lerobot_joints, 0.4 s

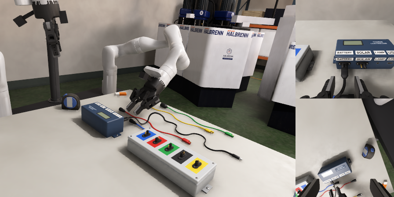R joints -21 1 -29 94 -8 80 48, 393 -240 268, 8 15 -99, -82 57 2, 85. L joints -15 70 -68 75 9 45 76, 588 -49 70, -11 -81 -58, -99 14 0, 36. Camera 1032 -620 383, -53 77 -35, 80 59 9
{"right_j1.pos": -21.1, "right_j2.pos": 0.7, "right_j3.pos": -29.2, "right_j4.pos": 93.7, "right_j5.pos": -7.6, "right_j6.pos": 80.0, "right_j7.pos": 48.3, "right_grip.pos": 100, "left_j1.pos": -15.5, "left_j2.pos": 70.3, "left_j3.pos": -67.6, "left_j4.pos": 75.0, "left_j5.pos": 9.2, "left_j6.pos": 45.5, "left_j7.pos": 75.9, "left_grip.pos": 42}

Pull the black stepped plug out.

{"right_j1.pos": -21.1, "right_j2.pos": 0.7, "right_j3.pos": -29.1, "right_j4.pos": 93.8, "right_j5.pos": -7.6, "right_j6.pos": 80.0, "right_j7.pos": 48.4, "right_grip.pos": 100, "left_j1.pos": -12.6, "left_j2.pos": 72.5, "left_j3.pos": -66.2, "left_j4.pos": 75.1, "left_j5.pos": 10.0, "left_j6.pos": 41.7, "left_j7.pos": 76.0, "left_grip.pos": 42}
